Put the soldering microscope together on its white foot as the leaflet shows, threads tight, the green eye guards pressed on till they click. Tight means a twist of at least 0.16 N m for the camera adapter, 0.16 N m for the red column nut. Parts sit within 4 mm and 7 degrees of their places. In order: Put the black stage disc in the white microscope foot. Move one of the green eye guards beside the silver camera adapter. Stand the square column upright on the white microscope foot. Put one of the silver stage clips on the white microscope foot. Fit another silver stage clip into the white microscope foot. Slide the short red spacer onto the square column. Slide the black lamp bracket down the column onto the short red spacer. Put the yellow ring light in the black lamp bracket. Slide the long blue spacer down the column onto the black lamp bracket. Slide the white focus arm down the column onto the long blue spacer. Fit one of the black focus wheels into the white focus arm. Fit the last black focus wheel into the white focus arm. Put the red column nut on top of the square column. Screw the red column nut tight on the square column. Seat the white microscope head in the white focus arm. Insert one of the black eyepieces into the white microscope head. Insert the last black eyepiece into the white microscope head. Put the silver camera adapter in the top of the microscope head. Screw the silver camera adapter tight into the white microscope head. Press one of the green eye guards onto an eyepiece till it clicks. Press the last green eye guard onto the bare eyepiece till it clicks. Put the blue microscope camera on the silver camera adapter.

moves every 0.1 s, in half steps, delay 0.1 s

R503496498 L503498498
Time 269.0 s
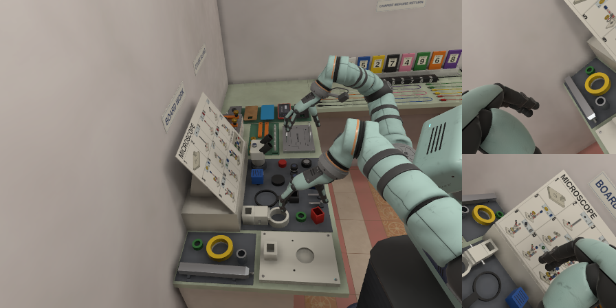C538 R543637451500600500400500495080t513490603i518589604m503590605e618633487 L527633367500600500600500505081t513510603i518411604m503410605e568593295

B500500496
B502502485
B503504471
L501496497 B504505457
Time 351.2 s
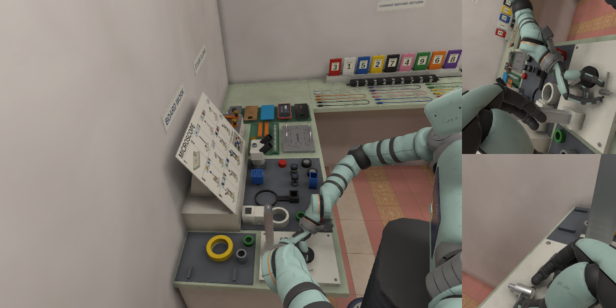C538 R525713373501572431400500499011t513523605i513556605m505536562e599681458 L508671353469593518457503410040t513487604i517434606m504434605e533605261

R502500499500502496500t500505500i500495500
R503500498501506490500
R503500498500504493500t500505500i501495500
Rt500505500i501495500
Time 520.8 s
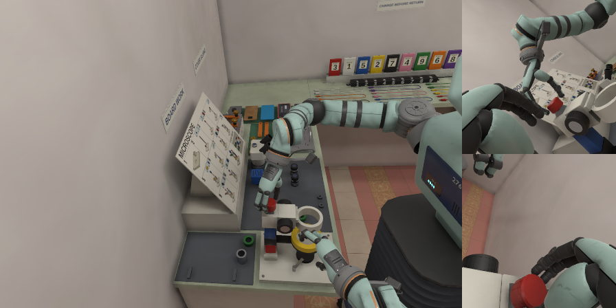C538 R508653387498600501448499414041t512512605i518566606m503566606e554635467 L528653348470577556535564431054t512494605i517427605m503427605e599663263

R502500503503400501500i499500500
R501498502503400501500
R503496501503402501500
R503496501502402499500
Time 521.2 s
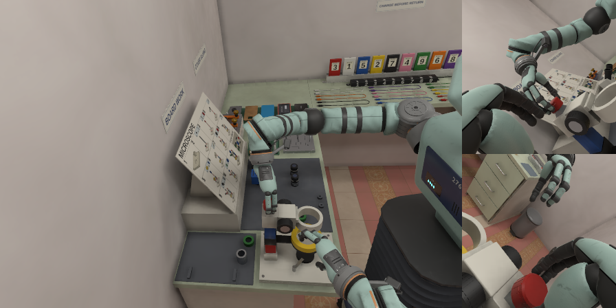C538 R508654388498600500521501402041t513512605i517567606m503566606e551636455 L528654348470577556535564431054t512494605i517427605m503427605e599663263

R504498502502408499500
R503496501501442502500
R503496501
R505496504501498502500
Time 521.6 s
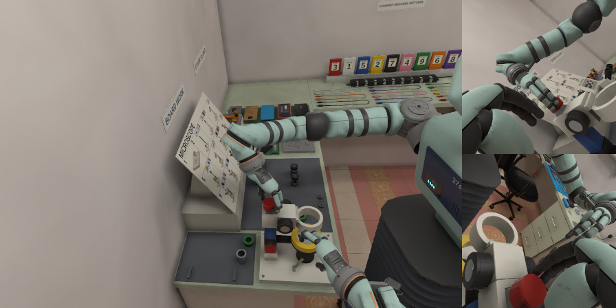C538 R508654387498600499561501421041t513512605i517567606m503566606e550630442 L528654347470577557535564431054t512494605i517427605m503427605e599663263

hold
Rt500503500i500497500m500497500
R504500502502504499500t500505500i500495500m500494500
R504500502502506499500t500505500i500494500
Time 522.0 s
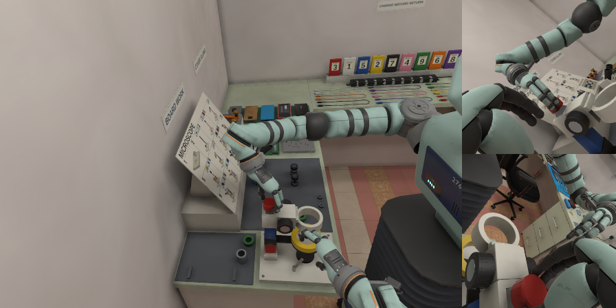C538 R508654388498600500560501420037t513514605i517564606m503564606e550631442 L528654348470577556535564431054t512494605i517427605m503427605e599663263

Rt500505500i500494500m500494500
R505498504501502502500t500504500i500494500m500497500
Rt500502499i500498499m500499499
R502496503t501505499i500497499m500498499
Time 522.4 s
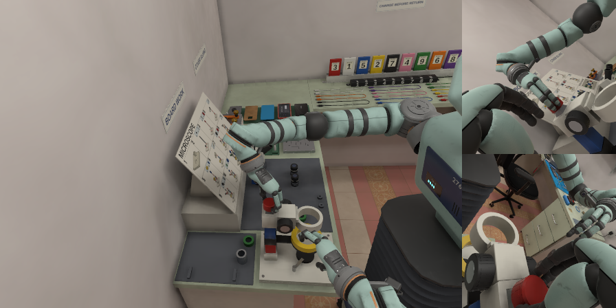C538 R508654388498600501559502419031t512516605i517560606m503560606e550631443 L528654347470577557535564431054t512494605i517427605m503427605e599663263

hold
R502498503498508501500t501506499i500495499m500497499
R504496502498542501500t500505499
R504496502498578501500
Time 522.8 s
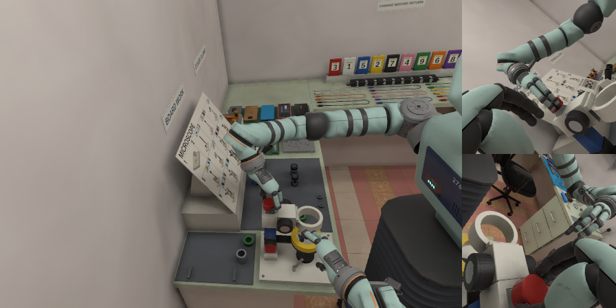C538 R508654387497600501553502415030t513517604i518560605m503561605e550632444 L528654347470577557535564431054t512494605i517427605m503427605e599663263

R503496505498596501500
R502496503496600500500
R503496501496600500500e514506559
R503496501497600502500
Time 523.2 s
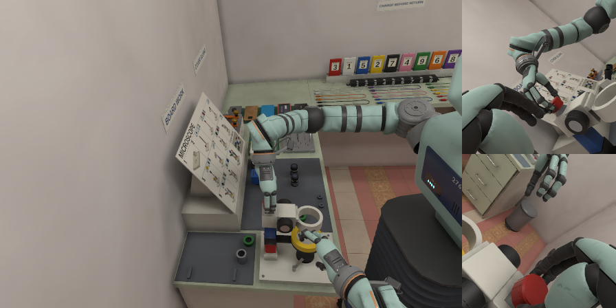C538 R508654388498600502476501403030t512517604i518560605m503560605e553636464 L528653348470577556535564431054t512494605i517427605m503427605e599663263

R503496501497600502500
R503496501497600502500e503466510
R503496501497600502500
R502496499497600502500
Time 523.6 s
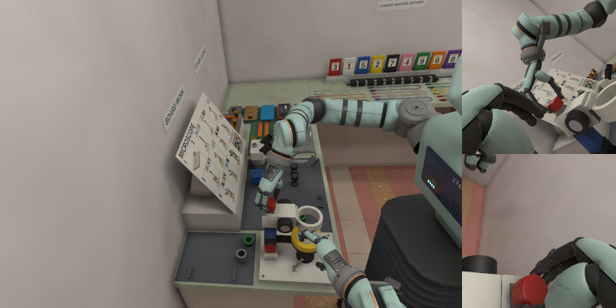C538 R508654387498600501416499446030t512518604i518560605m503560605e554629467 L528654348470577556535564431054t512494605i517427605m503427605e599663263

R502496499498600501500t503505500
R501496502498600501500
R501496502498600501500
R503496501498600501500
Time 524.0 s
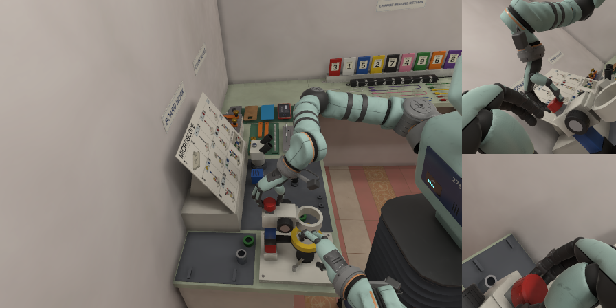C538 R508654387498600501402498518029t513518604i518560605m503560605e553615455 L528654348470577556535564431054t512494605i517427605m503427605e599663263

R503496501498600501500
R501496502501594502500
R502494503501558502500
R504494502501520502500
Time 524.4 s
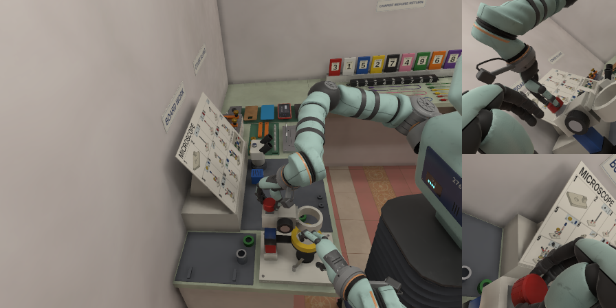C538 R507654387498600501431498572029t513518605i518560605m503560605e556604438 L528654347470577557535564431054t512494605i517427605m503427605e599663263

R503494505500504500500t501504499i499497500
hold
hold
R503496501m500499500
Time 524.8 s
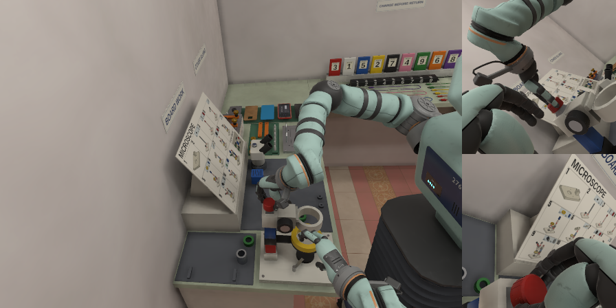C538 R507654388498600501432498573030t513517604i517560606m503559605e556603438 L528654348470577556535564431054t512494605i517427605m503427605e599663263

hold
R504496502500498500500t500502500i500499500
R504496502500494500500t500499500i500499500m500499500
R504496502500470500500i500501500m500501500
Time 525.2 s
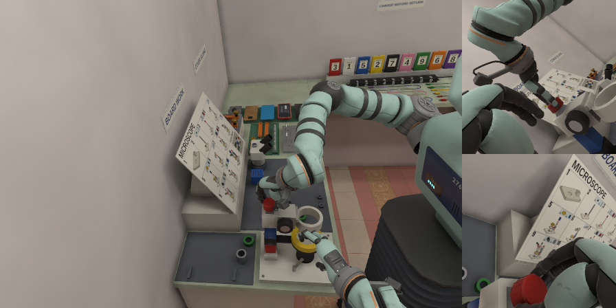C538 R507654387498600501431498572031t513517604i517560606m503560605e556603438 L528654348470577556535564431054t512494605i517427605m503427605e599663263

R504498502502434499500t500498500i500502500m500502500e482546564 Le498502504
R504498502502410499500t500498500i500502500m500503500
R504498502502402499500t500497500i500502500m500503500
R504498502502402499500t500497500i500506499m500505500
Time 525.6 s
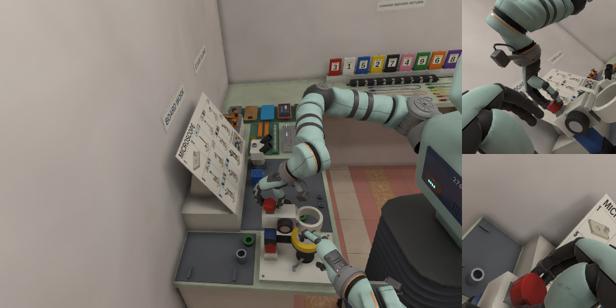C538 R508654387498600502404498528035t513515604i517563606m503562605e554611450 L528654348470577556535564431054t512494605i517427605m503427605e599663263

R504496502502400499500i500504500
R504496502501400497500i500503500
R504498502501402497500
R502498503500400500500
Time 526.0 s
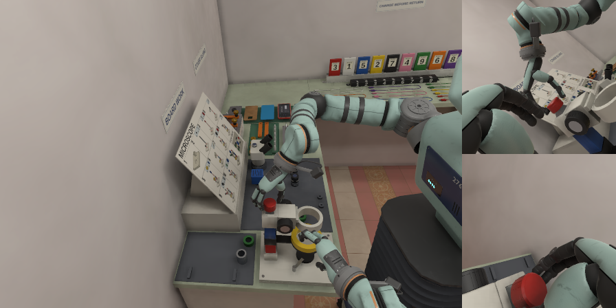C538 R508654387498600502415499447042t513512604i517567606m503566605e554629467 L528654348470577556535564431054t512494605i517427605m503427605e599663263

R502498503500400500500
R504498502502400499500e493542481
R503498501502400499500
R501500502502400499500
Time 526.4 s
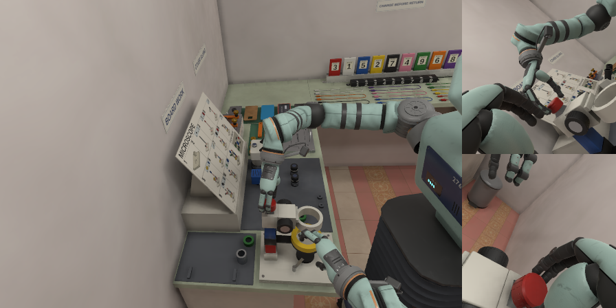C538 R508654388498600501474500403042t513512604i517567606m503567605e553637464 L528654348470577556535564431054t512494605i517427605m503427605e599663263

R503498501503400501500
R503496501503400501500
R503496501502400499500
R503496501503424501500
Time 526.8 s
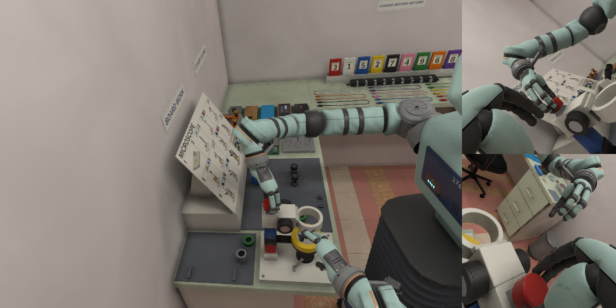C538 R508654388498600500548501412042t513512604i517567606m503567605e550633447 L528654348470577556535564431054t512494605i517427605m503427605e599663263

R504496502501464502500
R505496504
hold
hold
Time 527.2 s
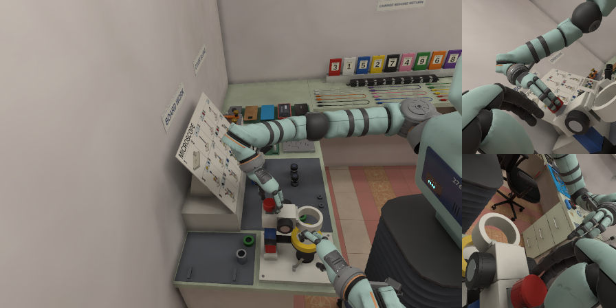C538 R508654388498600500562501421042t513512604i517567606m503567605e550631442 L528653348470577556535564431054t512494605i517427605m503427605e599663263

hold
R503498498501504502500t500503500i500497500m501497500
R502498496502508499500t500506500i500495500m501495500
Ri500495500m500495500
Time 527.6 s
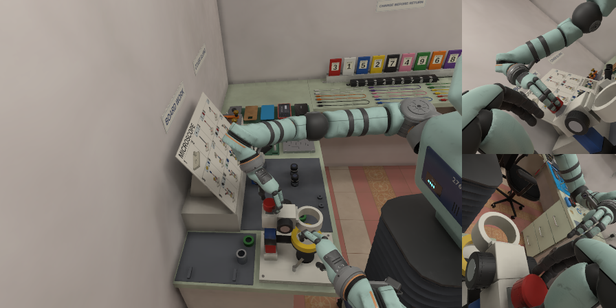C538 R508654387498600501559502419037t513514604i517565606m504564605e550631442 L528654348470577557535564431054t512494605i517427605m503427605e599663263

Rt500505500i500494500m500495500
Rt500499500i500493500m500495500
R504498502i500493500m500495500
Rt500501500i500497500m500499500
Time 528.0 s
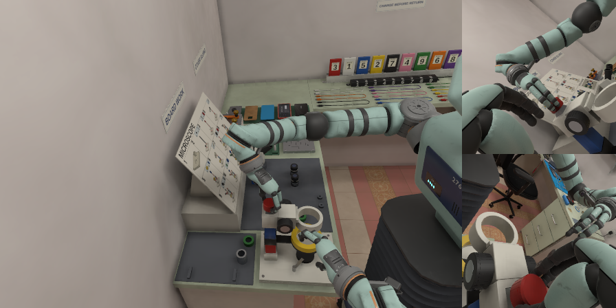C538 R508654387498600501559502419032t513515605i517560606m504559606e550631442 L528654348470577556535564431054t512494605i517427605m503427605e599663263

R504498502499508503500t500507499i500497499m500500499
R502498503499542503500t500509499i500497499
R502498503498578501500t501509499i500496499m500498500
R504498502497596499500m500498500
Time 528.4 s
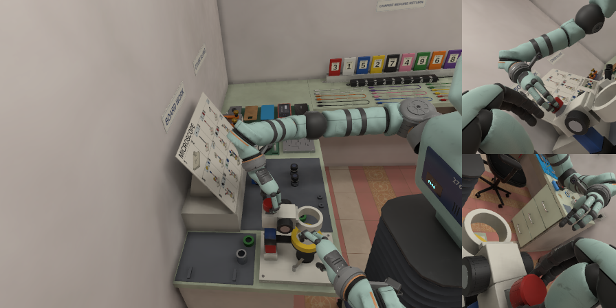C538 R508654387497600502531503405030t512516605i518559606m503559605e551634452 L528654348470577557535564431054t512494605i517427605m503427605e599663263

R504496502497600502500t502507499i500495499m500497500
R503496501497600502500m500497499e515506561
R503498501497600502500
R503498501497598502500
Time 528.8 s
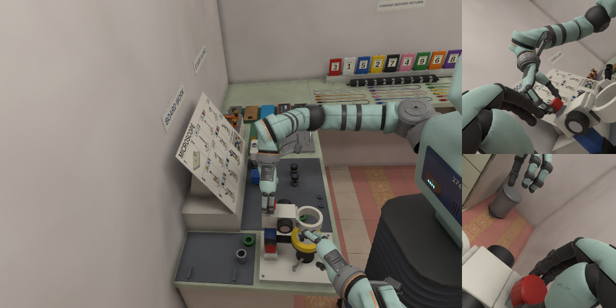C538 R508654387497600502457501410029t512517605i518559606m503559606e554635466 L528653348470577556535564431054t512494605i517427605m503427605e599663263

R503496501496598500500
R500496500496600500500
R501496502498600501500e493454469
R503496501498600501500
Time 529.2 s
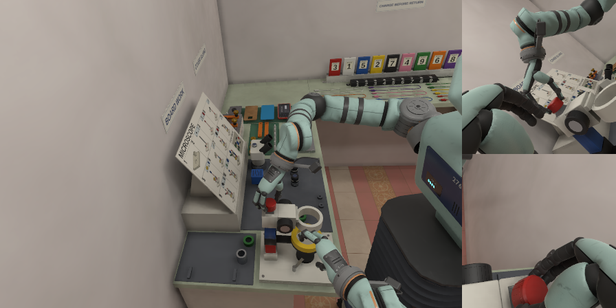C538 R508654387498600501407499463029t513517604i518558606m503559605e554625465 L528654348470577556535564431054t512494605i517427605m503427605e599663263

R502496499498600501500
R501496502498600501500
R503496501498600501500
R503496501498600501500
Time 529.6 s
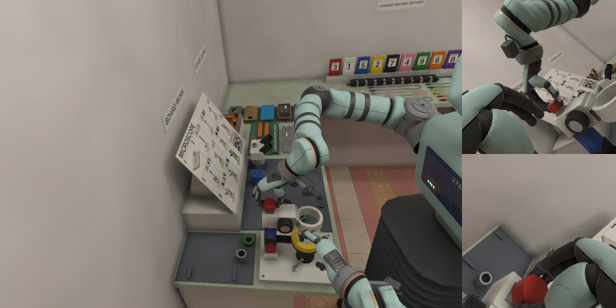C538 R507654387498600501407498536028t513518604i518558606m503559605e554611450 L528654348470577556535564431054t512494605i517427605m503427605e599663263

R504496502500594500500
R504494502500560500500
hold
hold
